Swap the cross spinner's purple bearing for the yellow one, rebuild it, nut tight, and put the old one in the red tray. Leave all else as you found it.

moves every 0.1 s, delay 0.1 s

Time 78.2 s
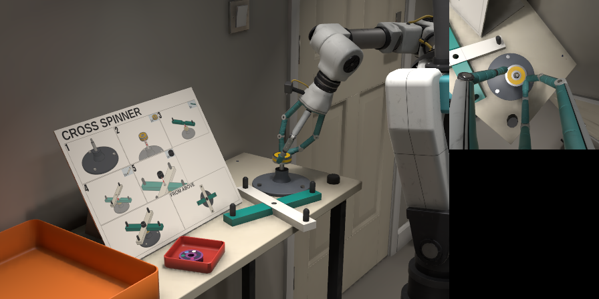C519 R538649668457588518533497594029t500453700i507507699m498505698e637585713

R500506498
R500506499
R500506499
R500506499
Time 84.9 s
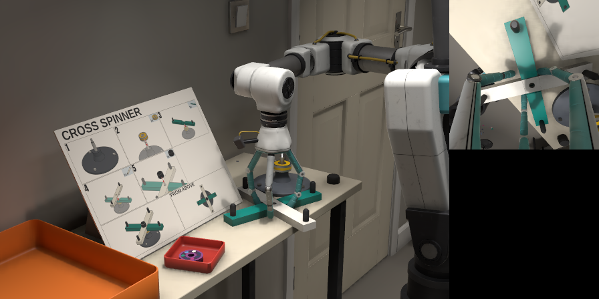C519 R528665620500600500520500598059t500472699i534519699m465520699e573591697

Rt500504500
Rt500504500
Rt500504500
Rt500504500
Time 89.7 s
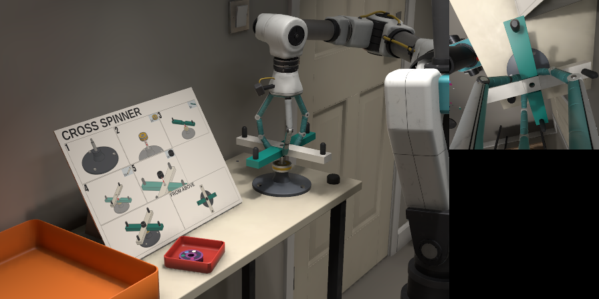C519 R537643658500600504488496599043t500489698i532517699m469518699e605582711

R500505499
R501505499501500501500
R501506498
R501506498
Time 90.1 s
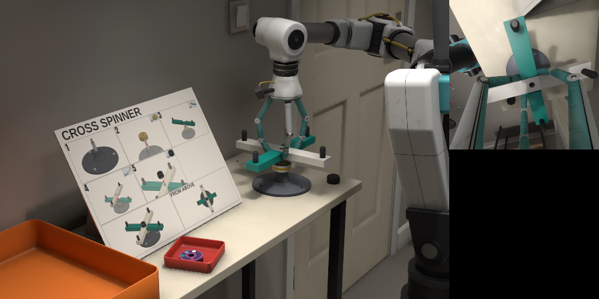C519 R537646659499600504488495599043t500489698i532517699m469518699e605583711

R500506498
R500505498m537474485
R500505499e504500501
R500505499
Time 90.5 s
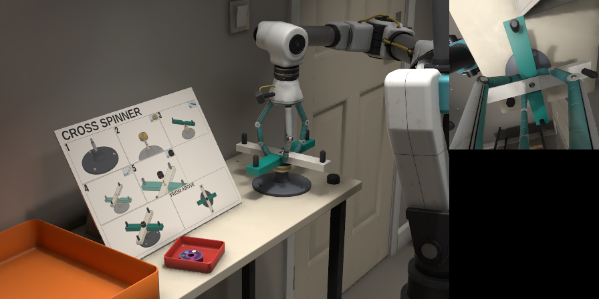C519 R537648659499600505488495599043t500489698i532517699m469518699e605584711

R500505499
R500505498
Rt501526490i461475484
R501501498
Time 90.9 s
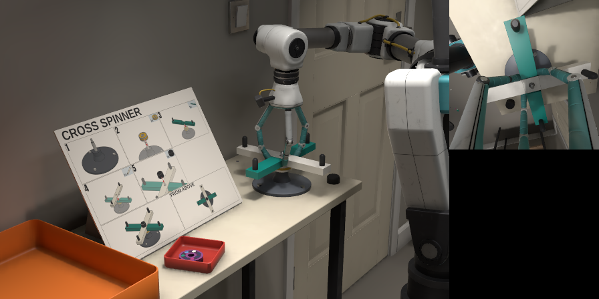C519 R537650659499600505488495599043t500489698i531517699m468517699e605584711

hold
hold
R500498499
hold
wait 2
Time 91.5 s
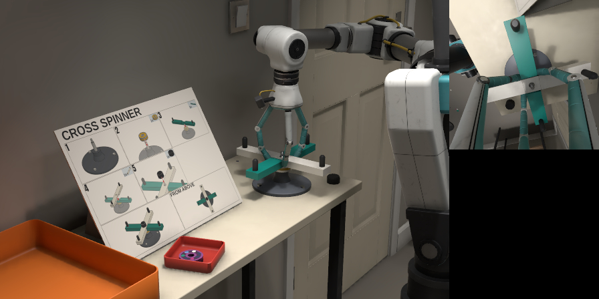C519 R537650659499600505488495599043t500488698i531517699m468517699e606584711

hold
Rt501526490i461474484m538476485
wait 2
R500500498t501519493i472481490m527483491
R500501497500499500500t500506498i492494498m508495498
Rt500499500i500501500m499500500
Rt500499500i501501500m499500500
Rt500498500i501500500m499500500
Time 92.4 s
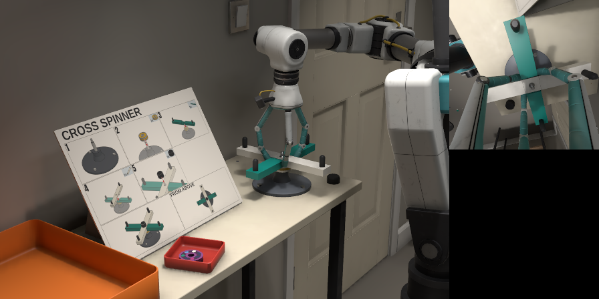C519 R537650658499600504487495599047t500487698i533519699m466519699e605584711

Rt500497500i502500500m499500500
Rt500491500i505502500m495503500
R500498499t500479501i511506500m489506500
R501491499500501500500t500474501i512507500m488508500
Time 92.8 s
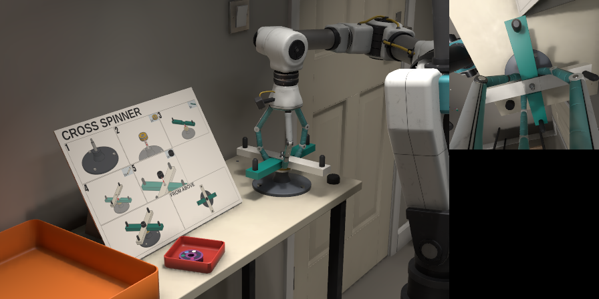C519 R537651658499600504487495599057t500479698i537520699m463521699e605584711

R501483499i507505500m493505500
R500476499i501501500m499501500
R502473499500499500500i497499500m503499500
R511473502500491499500i496498500m504498500
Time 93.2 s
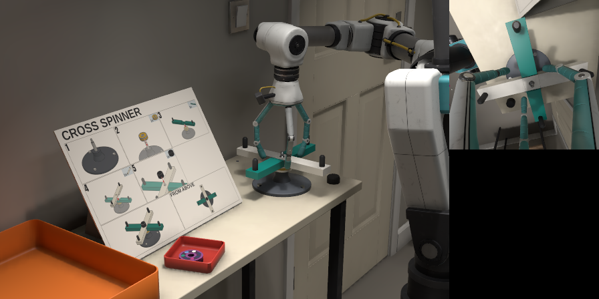C519 R537646658499600504488496599086t500457699i545526699m454526699e605582711

R524475506500483499500i496498500m504498500
R542481511499474499500i496498500m504497500
R557489515499468498500i496498500m504497500
R564498517498465498500m504498500
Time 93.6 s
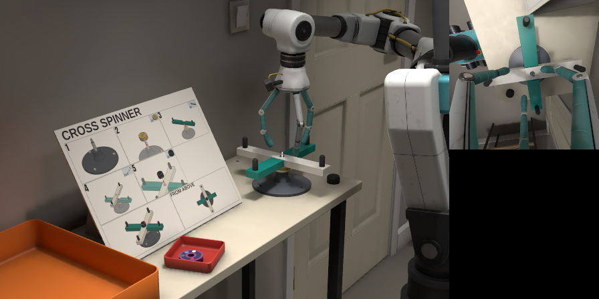C519 R545639661499600504470496595079t500457699i541523699m459523699e617580713

R565508517498463498500
R556522514498462498500
R544534511498462498500e564513493
R528539506499467499500
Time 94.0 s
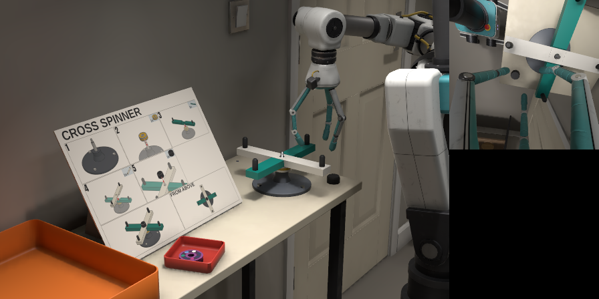C519 R564643667499600501435499576075t500457699i539522699m462522699e640584713

R516536503499475499500
R507525500499484499500
hold
R500504499500497500500
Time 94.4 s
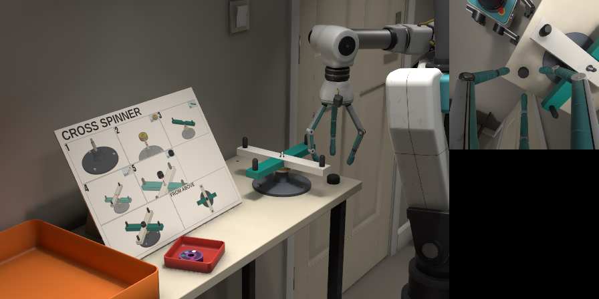C519 R569653668500600500417500556075t500457699i539522699m462522699e646587712

hold
hold
hold
R500506499t500505500i495497500m504497500
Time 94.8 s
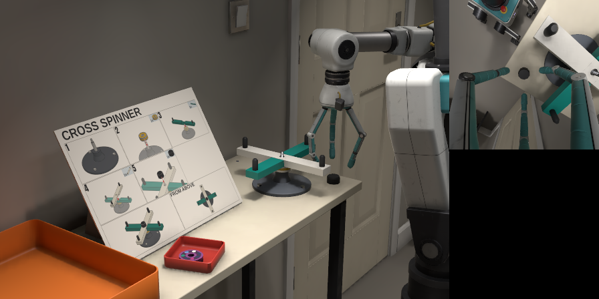C519 R569654668500600500416500555075t500457699i539522699m462522699e646587712

R501512499t500510500i491494500m509495500
R501518499t500505500i494497500m506496500
R501519499t500515497i481489496m519489496
R500518499t500502500i498499500m502499500
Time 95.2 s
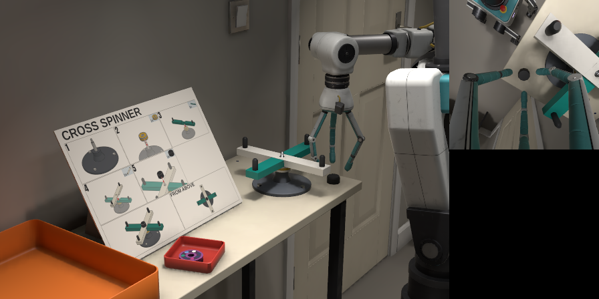C519 R570658668500600500416500555058t500464699i531518699m470517699e646589712

R500516499t500509499i491494499m510495499
R500514499t500495501i507504502m493504502
R500512499t500496501
R500508498
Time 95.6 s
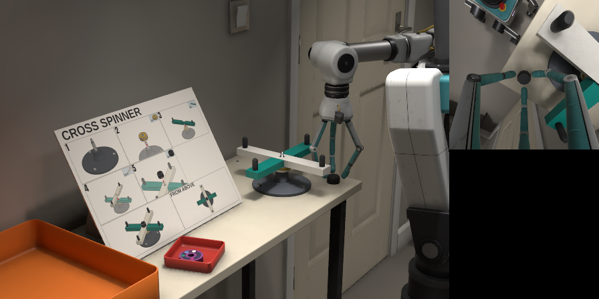C519 R570663668500600500416500555045t500470699i525514699m476514699e647590712

R500504498
hold
hold
hold
